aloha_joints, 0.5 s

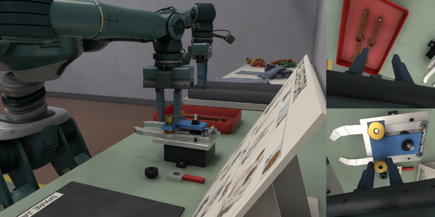R joints 89 21 -92 92 -91 87 154, 464 -45 107, 0 1 -100, 99 11 0, 27. L joints 96 52 -93 103 -86 91 -121, 460 242 152, 0 0 -100, 14 -99 0, 51. Torso joints 423. Base. Camera 727 -672 294, -40 89 -24, 91 40 -2
[1.670, 0.912, -1.617, 1.799, -1.505, 1.588, -2.121, 0.47, 1.556, 0.371, -1.614, 1.605, -1.585, 1.518, 2.695, 0.24, 0.423, 0.000, 0.000, 0.000]

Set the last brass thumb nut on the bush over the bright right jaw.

[1.667, 0.912, -1.619, 1.799, -1.508, 1.584, -2.120, 0.47, 1.560, 0.368, -1.626, 1.600, -1.577, 1.511, 1.923, 0.34, 0.425, 0.000, 0.000, 0.000]
